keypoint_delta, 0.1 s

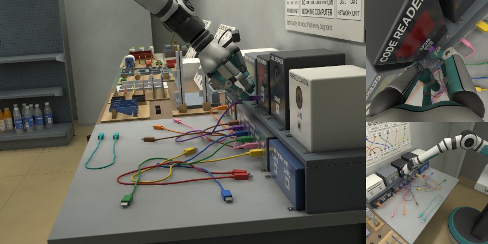R 148 222 1271, 64 76 -8, -74 65 18, 48, tips 0 28 100, 23 -8 147, 38 9 153, -17 23 147, -23 -7 147. Base. Camera 379, -2 23 97, 100 7 0

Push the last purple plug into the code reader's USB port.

R502501502491509506514489500t500500500i500500500m494492498r500500500l500500500 B500500500
